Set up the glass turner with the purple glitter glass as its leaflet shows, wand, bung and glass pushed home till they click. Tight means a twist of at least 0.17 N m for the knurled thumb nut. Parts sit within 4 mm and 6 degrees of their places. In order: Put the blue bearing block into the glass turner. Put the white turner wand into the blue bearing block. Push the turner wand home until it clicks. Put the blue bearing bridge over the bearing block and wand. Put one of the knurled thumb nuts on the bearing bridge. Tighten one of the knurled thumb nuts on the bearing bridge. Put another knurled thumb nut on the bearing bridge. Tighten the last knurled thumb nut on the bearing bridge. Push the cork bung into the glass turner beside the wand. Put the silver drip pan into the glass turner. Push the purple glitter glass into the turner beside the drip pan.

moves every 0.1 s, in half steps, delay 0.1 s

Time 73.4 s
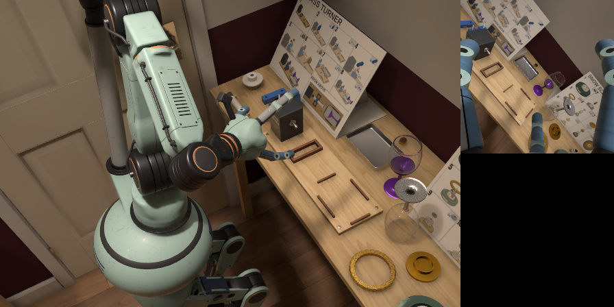C549 R500682424561534572578487439142t500418647i571541647m429541647e433630454

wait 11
B495500500
B482502499
B467503497
B455504496
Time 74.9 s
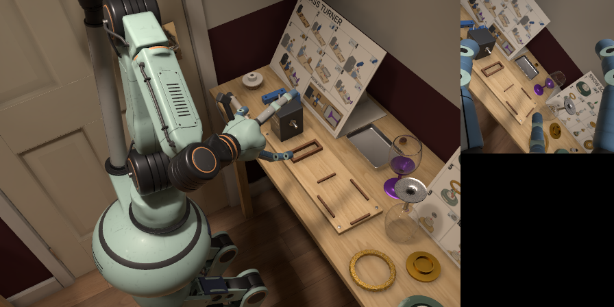C549 R496682422561534572578487439142t500418647i571541647m429541647e426630452

B451505496
B454505497
B465503497
B482501498
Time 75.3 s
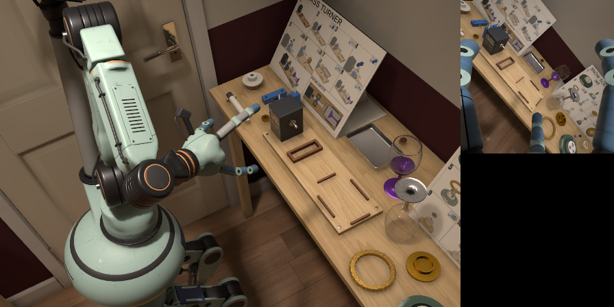C549 R475682414562534571578487438142t500418647i571541647m429541647e408630445

hold
hold
hold
hold
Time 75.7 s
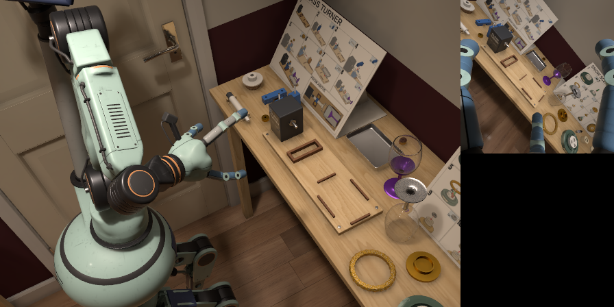C549 R474682413562534571578487438142t500418647i571541647m429541647e407630445

hold
hold
R501502503t500501500i499500500m501500500
R505506513500492500500t500512500i490494500m510494500
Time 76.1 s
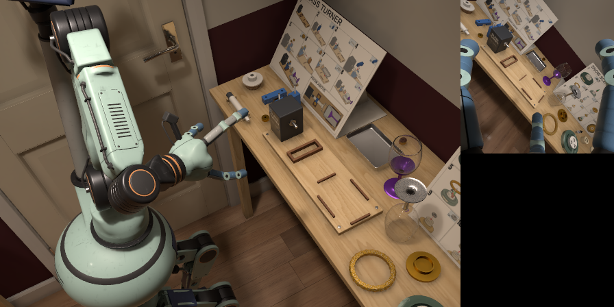C549 R474682413562534571578487438142t500418647i571541647m429541647e407630445

R510510526502484501500
R515518540503476503500t500510499i491495499m509495499
R517524554503468503500t500507499i491495499m509495499
R519532570501460503500t500506500i490495500m510495500
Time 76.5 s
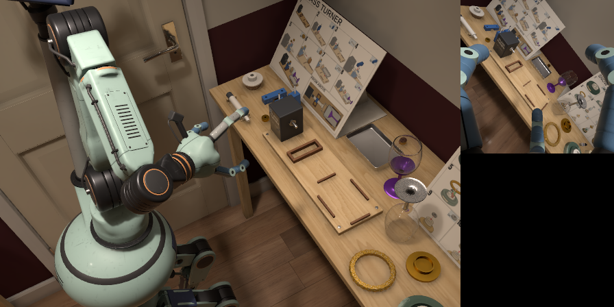C549 R476686422548534581587489452119t500432646i558534647m442534647e407628440

R518538581501454503500t500506500i490494500m510494500
R517540583498450504500t500506500i489494500m511494500
R516540584495446502500t500507500i490494500m510494500
R517542587493444497500t500508500i490494500m510494500
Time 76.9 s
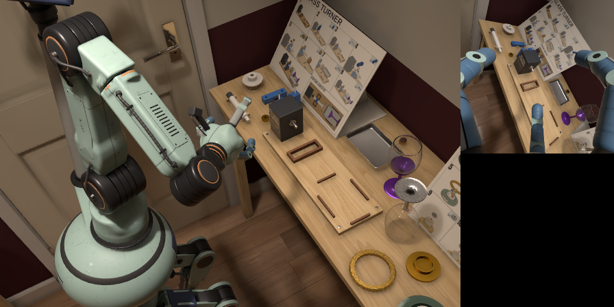C549 R479693438519535592598491483097t500439646i547527647m453527647e413628430

R519542588490442493500t500508500i490494500m510494500
R524542588486442487500t500509500i490494500m510494500
R527544589484440482500t500509500i490494500m510494500
R536546595482436476500t500511500i491495500m509495500
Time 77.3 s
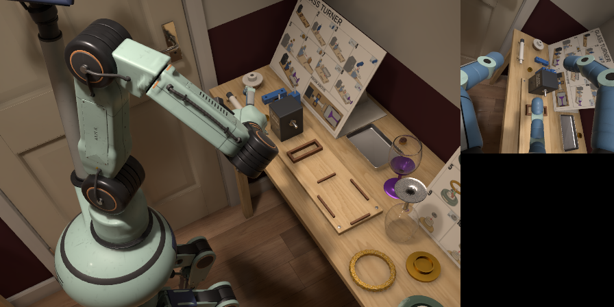C549 R483704459477545586593484533069t500451646i534520647m466520647e427631426

R544546601481436469500t500512500i496497500m504497500
R549546604483438461500t500512500i497498500m504498500
R555546606484440458500t500502500i496498499m504498499
R559544606485444456500t500511497i482490494m518490494
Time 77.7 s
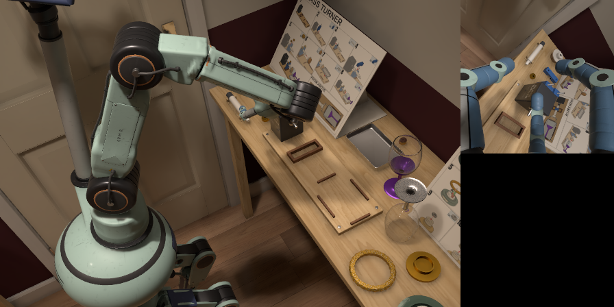C549 R493715481455565561560472575052t500464647i528516646m472516647e443638432

R563544608487446452500t500504499i496498499m504498499
R564542606487450450500t500514497i487492495m513492495
R564540606488452449500t500499502i509505503m491505503
R560542604487452446500
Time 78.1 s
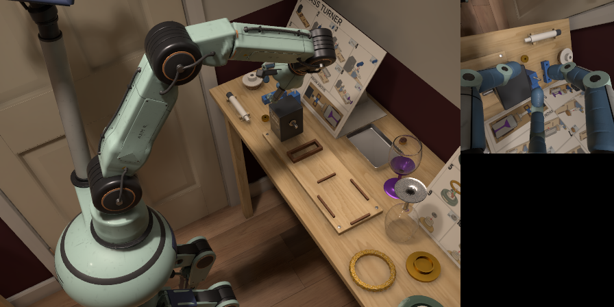C549 R505723500460583539521467592029t500473644i517510643m483510643e454649446

R557548605485450442500
R544550592483450446500
R528552574479452451500
R509554544476458461500
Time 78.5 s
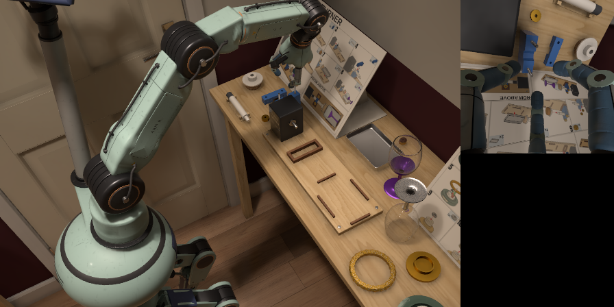C549 R517734520485598516474481594047t500468647i527516647m473516647e457659462

R493556516478464472500
R489550499485478484500
R495538496494492493500
R501522498
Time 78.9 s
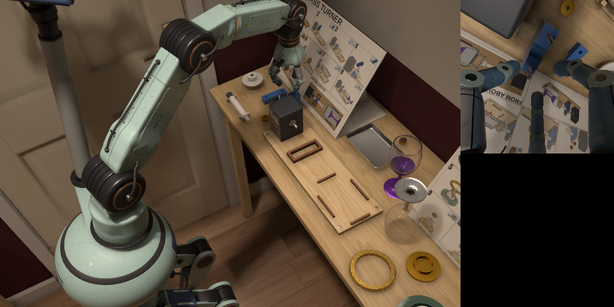C549 R516747523500600500451500587048t500468647i528516647m473516647e455660467

hold
R500500500
hold
R500502500
R497512501
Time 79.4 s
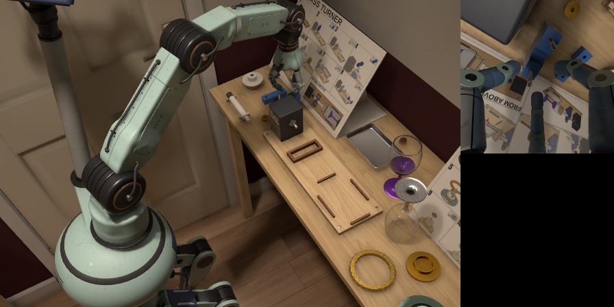C549 R516748523500600500452500588048t500468647i528516647m473516647e455661467

R497524503
R497538503502498501500
R497544503
R497540501
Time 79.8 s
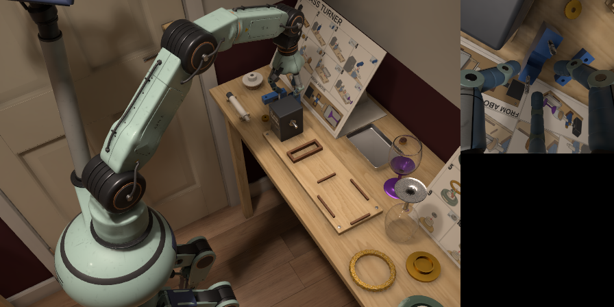C549 R516755524500600501451499587048t500468647i528516647m473516647e456662468

R497532501
R500520500
R500512500
hold
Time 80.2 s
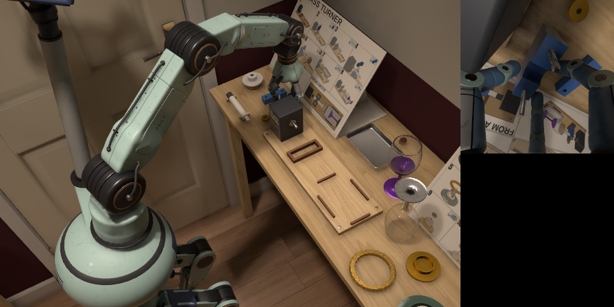C549 R516760524500600501451499587048t500468647i528516647m473516647e457664469

hold
R500500500t500506500i496498500m504498500
hold
Rt500506500i496498500m504498500
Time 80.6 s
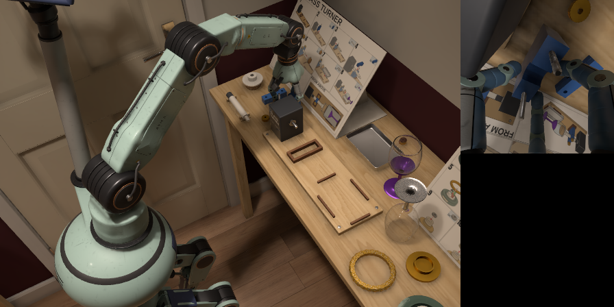C549 R516760524500600501451499587041t500472647i525515647m475515647e457664469

Ri496498500m504497500
Rt500500499i496498500m504497500
Rt500499500i496497500m504497500
Ri496497500m505497500
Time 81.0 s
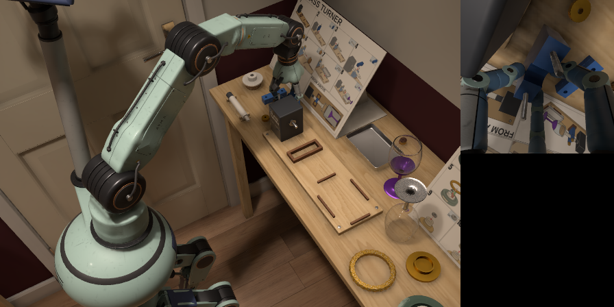C549 R516760524500600501451499587034t500473647i520512647m479512647e457664469

Ri496497500m505497500
Ri495497500m505497500
Ri495497500m505497500
Ri500500499m506496499
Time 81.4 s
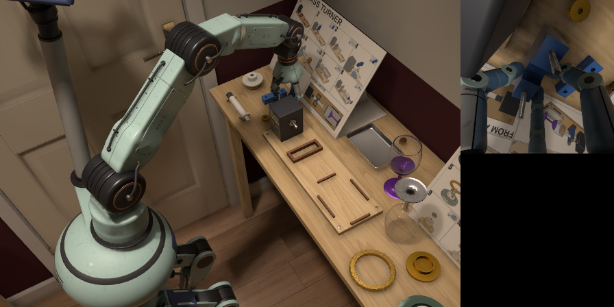C549 R516760524500600501451499587029t500472647i517510647m483510647e457664469

Ri501501499m506496499
Rm506496499
Rm506496499
Rm506495499
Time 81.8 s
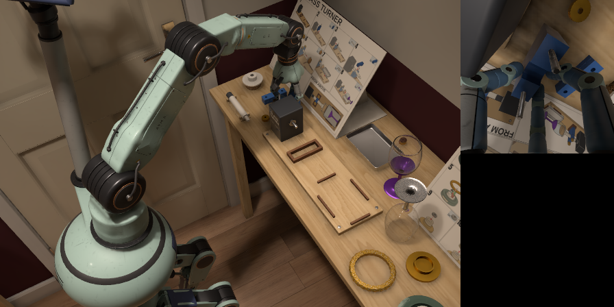C549 R516760524500600501451499587027t500472647i518511646m488509648e457664469

Rm506495498
Ri501500500m507494498
Rt500502499m507494498
hold
Rt500507498i496497499m507494496
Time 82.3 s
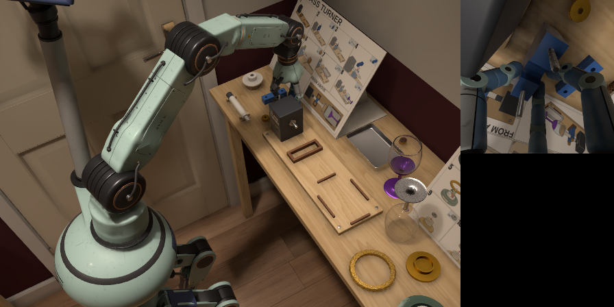C549 R516760524500600501451499587025t500470647i518511646m491507649e457664469

Rt500514495i488493494m513490490
Rt500519492i481489489m520486484
Rt500519492i484491490m519485484
Rt500519492i490493494m515484487
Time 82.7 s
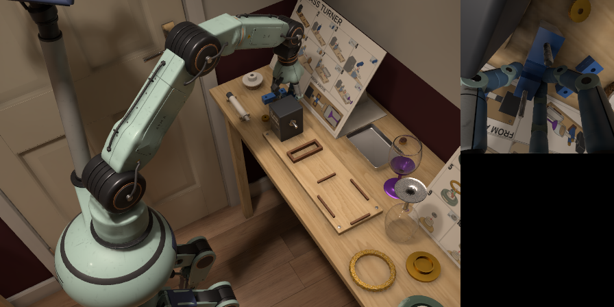C549 R516760524500600501451499587015t500473647i510506642m498508645e457664469

Ri491493495m513484488
Ri489493494m512484489
hold
R500496500
R500482500
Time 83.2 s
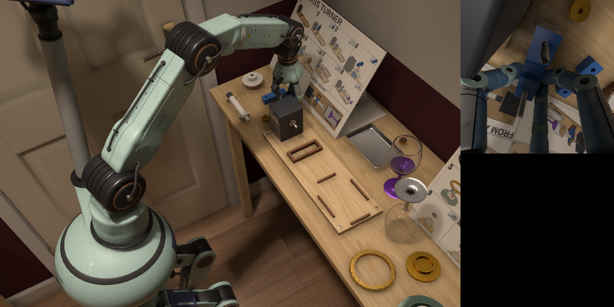C549 R516760524500600501451499587015t500473647i509506643m498508645e457664469

R502464501m512483489
R510444507503500497500
R525426513508500493500
R543414517514502484500i490492493m511482489
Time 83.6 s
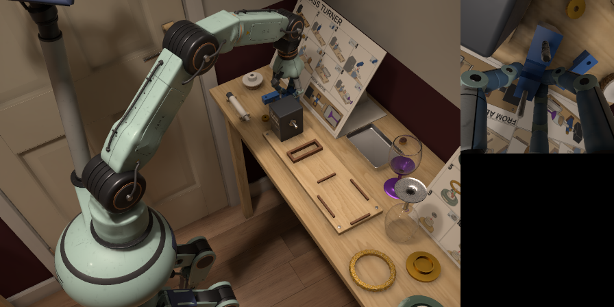C549 R517751525502600503451498587015t500473647i509506643m497508645e455661467

R557410515518506480500
R565410488521508479500
R566422456519510482500
R562442423515514487500
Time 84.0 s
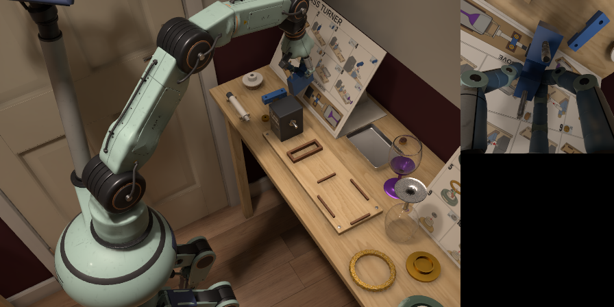C549 R530732525516597516454493589015t500473647i509506643m497508645e453654460

R551468402507516494500i489492492m510482489
R536490393502514501500
R521508386498514504500i489491492
R500526390495514511500m509481490
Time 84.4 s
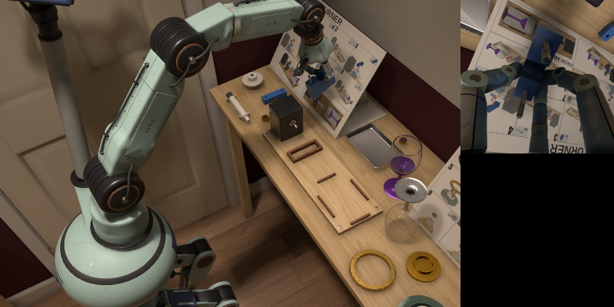C549 R540726504521596519464490593015t500473647i509506642m497507645e452648449

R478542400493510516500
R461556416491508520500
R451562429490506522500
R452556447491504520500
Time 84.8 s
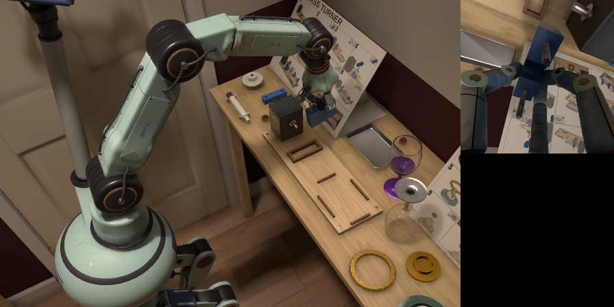C549 R534737483511599513472490596015t500472647i509506642m497507646e452646443

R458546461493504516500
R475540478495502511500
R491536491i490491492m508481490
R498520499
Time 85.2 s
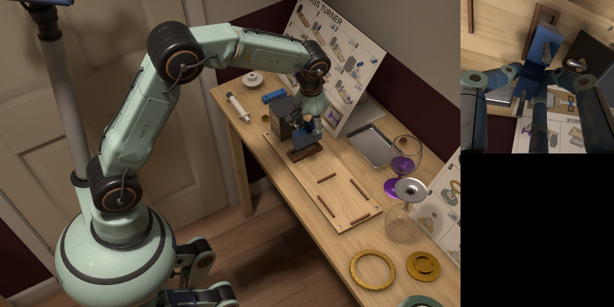C549 R526748476501600509475491596012t500474646i508505642m497505645e453647443

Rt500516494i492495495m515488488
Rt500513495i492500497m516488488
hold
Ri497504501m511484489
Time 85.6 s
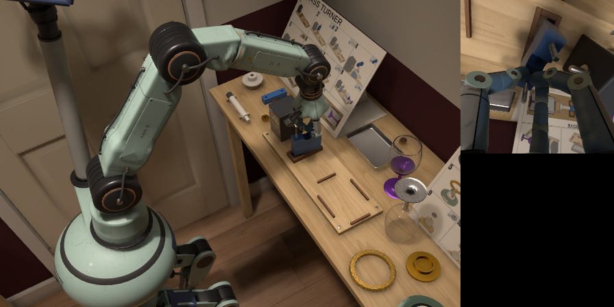C549 R526748476501600509475492597005t500482643i501496636m504509643e453647443

Ri500503502m509486490
R502502501t500503499i506507505m501491495
R502498501t500493502i518514509m484501502
R500492500t500486503i527519510m471508503
